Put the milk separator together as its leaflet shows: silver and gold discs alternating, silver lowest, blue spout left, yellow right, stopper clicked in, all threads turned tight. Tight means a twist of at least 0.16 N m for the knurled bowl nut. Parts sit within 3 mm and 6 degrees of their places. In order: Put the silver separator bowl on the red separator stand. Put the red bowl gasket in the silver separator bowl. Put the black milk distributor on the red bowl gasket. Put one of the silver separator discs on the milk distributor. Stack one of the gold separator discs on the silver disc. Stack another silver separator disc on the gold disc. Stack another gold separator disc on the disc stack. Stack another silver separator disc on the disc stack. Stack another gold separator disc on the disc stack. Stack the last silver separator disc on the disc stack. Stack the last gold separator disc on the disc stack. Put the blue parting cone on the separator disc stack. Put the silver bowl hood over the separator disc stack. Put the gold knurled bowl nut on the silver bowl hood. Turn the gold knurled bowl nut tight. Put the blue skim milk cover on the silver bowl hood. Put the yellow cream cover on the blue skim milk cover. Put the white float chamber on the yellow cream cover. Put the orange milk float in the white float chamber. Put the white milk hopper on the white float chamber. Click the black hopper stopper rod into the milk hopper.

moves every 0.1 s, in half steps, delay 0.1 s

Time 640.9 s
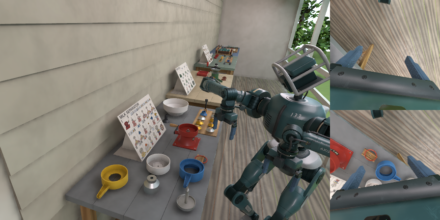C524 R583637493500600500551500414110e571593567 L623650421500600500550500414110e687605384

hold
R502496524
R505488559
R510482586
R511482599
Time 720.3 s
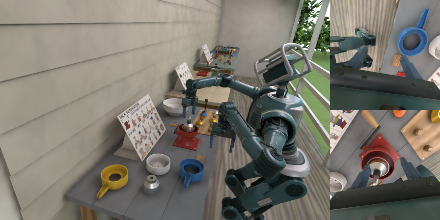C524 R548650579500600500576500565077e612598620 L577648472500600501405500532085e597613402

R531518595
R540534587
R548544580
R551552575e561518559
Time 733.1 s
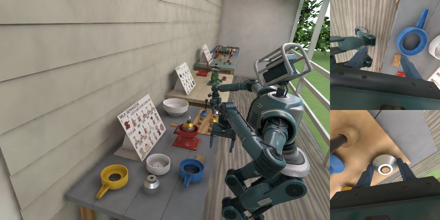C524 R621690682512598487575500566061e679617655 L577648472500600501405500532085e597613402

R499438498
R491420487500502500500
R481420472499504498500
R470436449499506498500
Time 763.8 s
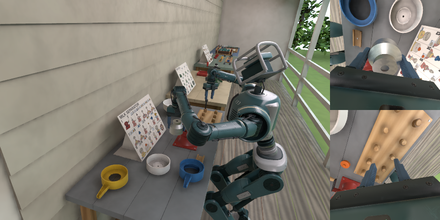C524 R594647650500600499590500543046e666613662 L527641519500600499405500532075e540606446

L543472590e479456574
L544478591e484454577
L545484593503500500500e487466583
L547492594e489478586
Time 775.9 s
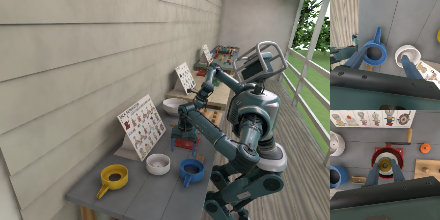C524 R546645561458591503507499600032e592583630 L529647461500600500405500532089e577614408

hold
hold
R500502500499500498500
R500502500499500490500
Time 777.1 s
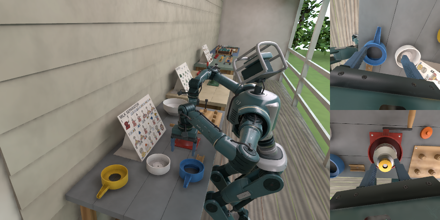C524 R547646561498600500505500600046e586589626 L529647461500600500405500532089e577614408

R500500500500420494500
R500500500500402500500
R500500500500398500500e497512503
R500500500500398500500
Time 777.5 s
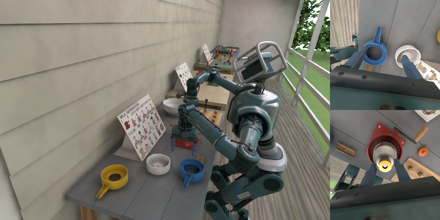C524 R547646561500600500441500581046e584593626 L529647461500600500405500532089e577614408

R500500500500400500500
R500500500500400500500
R500500500500400500500
R500500500500398500500
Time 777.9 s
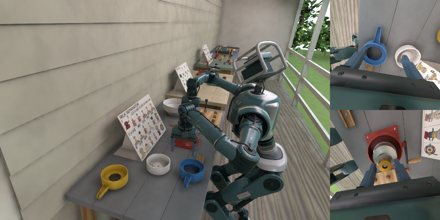C524 R547646561499600500402500517046e583597627 L529647461500600500405500532089e577614408

R501502502502398499500
R500500500502400499500
R500500500500400500500
R500500500499398498500e498508501
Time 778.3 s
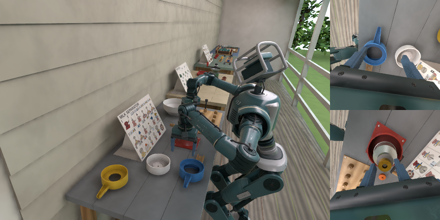C524 R547646561500600500417500444046e582600627 L529647461500600500405500532089e577614408

R500500500502398499500
R500500500500400500500
R500502500500400500500
R500500500500400500500
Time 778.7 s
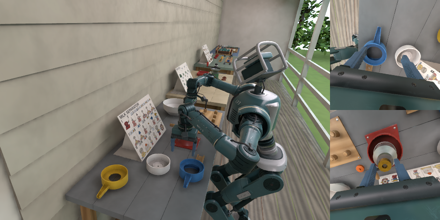C524 R547646561500600500479500402046e582603627 L529647461500600500405500532089e577614408

R500500500502398499500
R500500500502398499500
R500500500500406500500
R500500500500442500500
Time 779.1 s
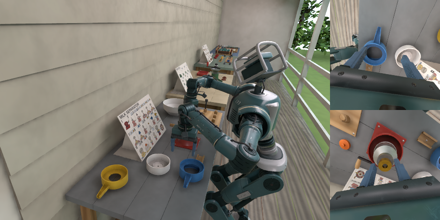C524 R547646561500600500551500414046e581605627 L529647461500600500405500532089e577614408

R500500500500480500500
hold
R500500500500500500478
hold
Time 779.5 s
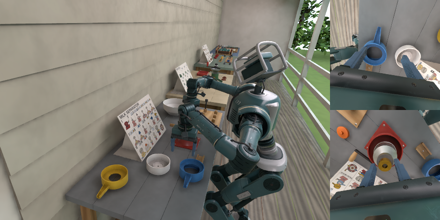C524 R547646561500600500559500419041e581606627 L529647461500600500405500532089e577614408

hold
hold
hold
R500500500500502500492
hold
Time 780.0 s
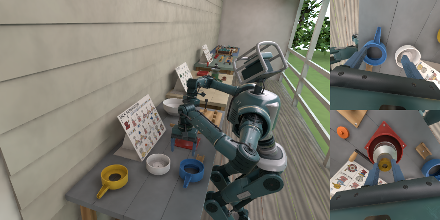C524 R547646561500600500559500419031e581606627 L529647461500600500405500532089e577614408

hold
R500500500500542500500
R500500500500586500500e503486500
R500500500500602500500
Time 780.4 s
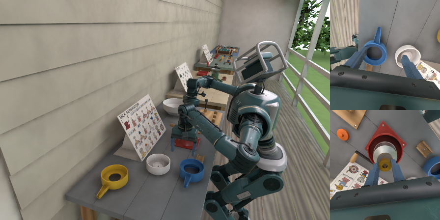C524 R547646561500600500539500408031e581604627 L529647461500600500405500532089e577614408

R500500500500602500500
R500500500500602500500
R500500500498604501500
R500500500500604503500
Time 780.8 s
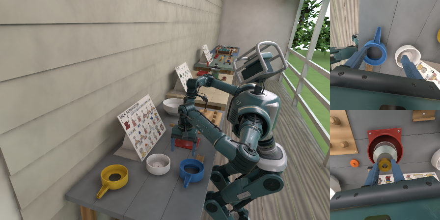C524 R547646561500600500464500407031e582602627 L529647461500600500405500532089e577614408

R499500498501602502500
R499500498500602500500e503480497
R500500500498602501500
R500500500498604501500
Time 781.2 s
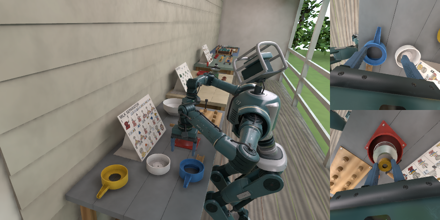C524 R547646561501600500409501459031e583598627 L529647461500600500405500532089e577614408

R500500500498604501500
R499500498501602502500
R499500498501602502500
R498500501501602502500
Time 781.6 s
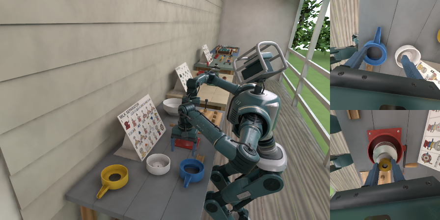C524 R547646561501600500410500544031e583596626 L529647461500600500405500532089e577614408

R498500501500604503500
R498500501500604503500e507478499
R500500500501602502500
R500500500501602502500
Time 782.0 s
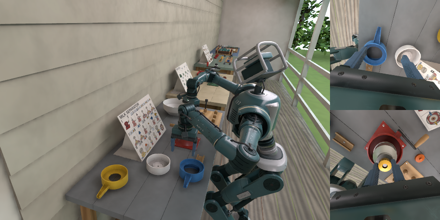C524 R547646561500600500467500595031e585592626 L529647461500600500405500532089e577614408

R500500500500602500500
R498500501500602500500
R498500501500604500500e508474493
R500500500500604500500
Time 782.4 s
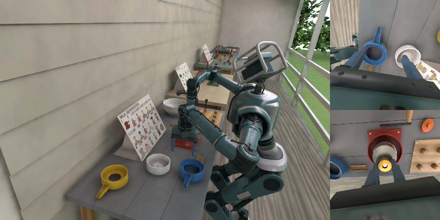C524 R547646561500600499534500594031e586587626 L529647461500600500405500532089e577614408

R500500500501602502500
R500500500500602500500
R500500500500602500500
R500500500500604500500
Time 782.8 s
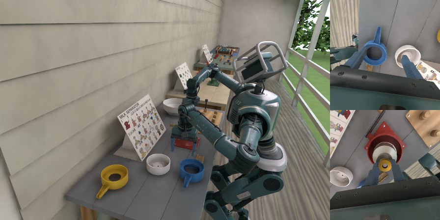C524 R547646561500600500590500543031e588583624 L529647461500600500405500532089e577614408

R500500500500596500500
R498500501500560500500
hold
hold
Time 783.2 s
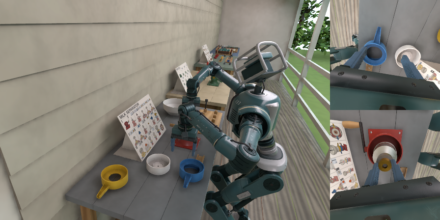C524 R547646561500600500599500489031e589580623 L529647461500600500405500532089e577614408

R500500500
R500500500501500502510
R500500500501500502509
R500500500500500500500
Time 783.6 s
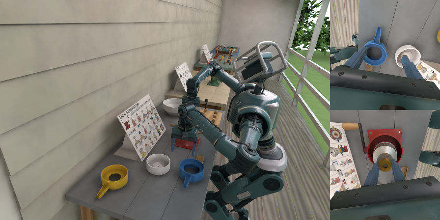C524 R547646561500600500599500488040e589580623 L529647461500600500405500532089e577614408

hold
R500500500500492500500
R500500500500456500500
R500500500500416500500
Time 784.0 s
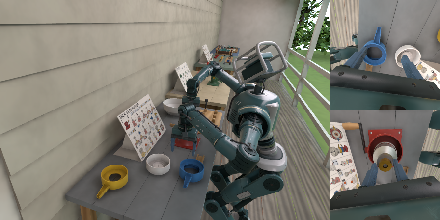C524 R547646561500600500600500495040e588581623 L529647461500600500405500532089e577614408

R500500500500398500500
R500500500500396500500
R500500500500396500500e494518505
R500500500500396500500
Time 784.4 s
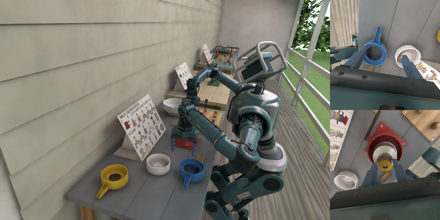C524 R547646561500600500576500565040e587586625 L529647461500600500405500532089e577614408

R500500500502396499500
R500502500502396499500
R500500500500396500500
R500500500500396500500
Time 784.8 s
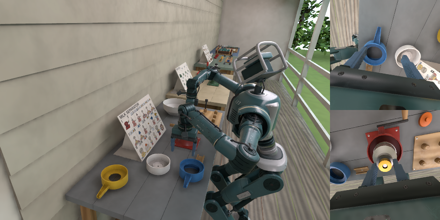C524 R547646561500600500507500600040e585590626 L529647461500600500405500532089e577614408

R500500500500394500500
R500500500500394500500
R500500500500396500500e497512503
R500500500500396500500
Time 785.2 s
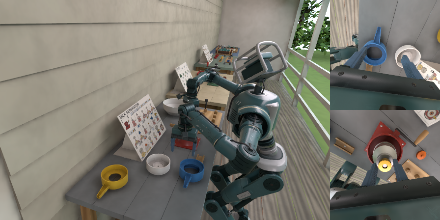C524 R547646561500600500434500575040e584594627 L529647461500600500405500532089e577614408

R500502500502396499500
R500502500502396499500
R500500500499394498500
R500500500499394498500
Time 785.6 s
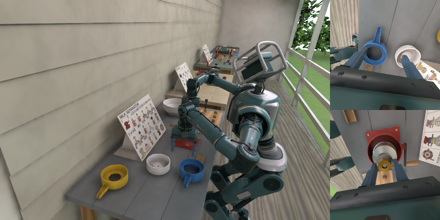C524 R547646561500600500400500505040e583598627 L529647461500600500405500532089e577614408

R500500500500396500500
R502500499500396500500
R500500500500396500500
R500500500502396499500e499504498
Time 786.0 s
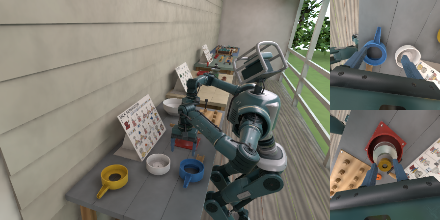C524 R547646561500600499426500432040e582602627 L529647461500600500405500532089e577614408

R500500500502394499500
R500500500500394500500
R500500500500396500500
R500500500500396500500
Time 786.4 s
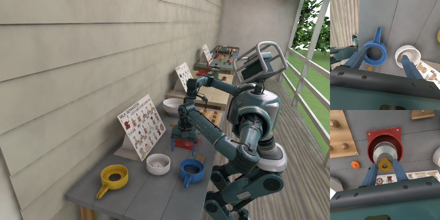C524 R547646561500600500497500400040e582604627 L529647461500600500405500532089e577614408

R500500500500396500500
R500500500502402499500
R500500500502440499500
R500500500500480500500
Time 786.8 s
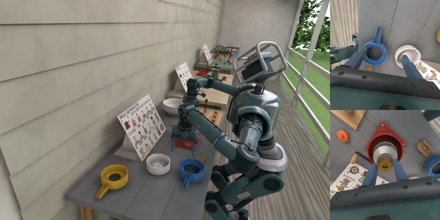C524 R547646561500600500565500424040e581606626 L529647461500600500405500532089e577614408

hold
R500500500500500500484
hold
hold
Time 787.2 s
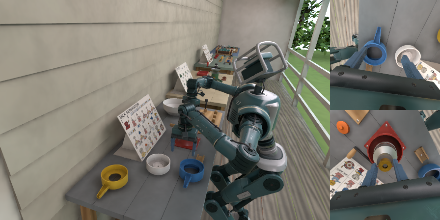C524 R547646561500600500567500426034e581606626 L529647461500600500405500532089e577614408

hold
hold
R500500500500500500492
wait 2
R500500500500544500500
R500500500500588500500
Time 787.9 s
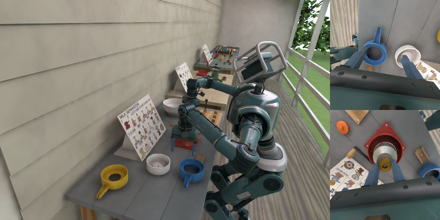C524 R547646561500600500557500418031e581606626 L529647461500600500405500532089e577614408

R500500500500604500500
R500500500498606501500e504482502
R500500500498606501500
R500500500500600500500
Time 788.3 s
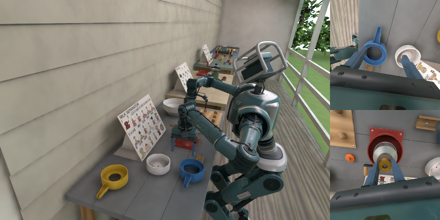C524 R547646561500600500481500402031e582603627 L529647461500600500405500532089e577614408

R500500500500574500500
R500500500500548500500
R500500500500538500500
R500500500500536500500
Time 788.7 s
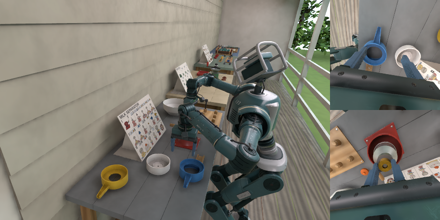C524 R547646561500600500441500419031e582601627 L529647461500600500405500532089e577614408

R500500500501534502500
R500500500501538502500
R500500500500564500500
R500500500498586501500
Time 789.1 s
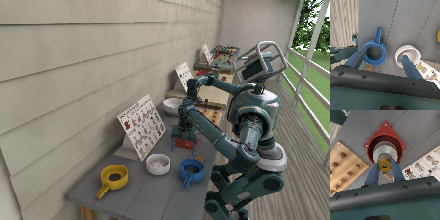C524 R547646561500600500416500445031e582600627 L529647461500600500405500532089e577614408

R500500500498572501500
R500500500500548500500
R499500498500538500500
R500500500500534500500
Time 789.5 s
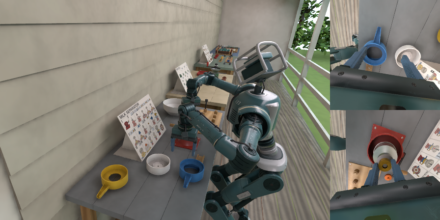C524 R547647561500600500401500486031e583599627 L529647461500600500405500532089e577614408

R500500500498534501500
R500500500500540503500e504488502
R500500500501564502500
R497500500500590500500
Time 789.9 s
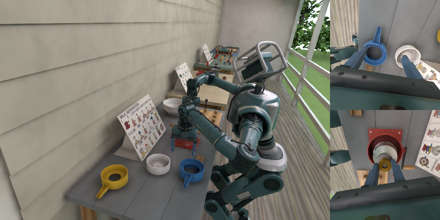C524 R547647561500600500402500522031e583597627 L529647461500600500405500532089e577614408

R498500501500602500500
R500500500501604502500
R500500500501604502500e506478498
R498500501501604502500
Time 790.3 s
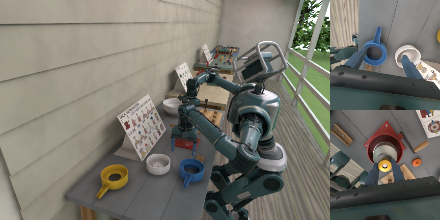C524 R547647561501600500454501589031e584594626 L529647461500600500405500532089e577614408

R498500501501606502500
R498500501501600502500
R500500500501576502500
R500500500501550502500
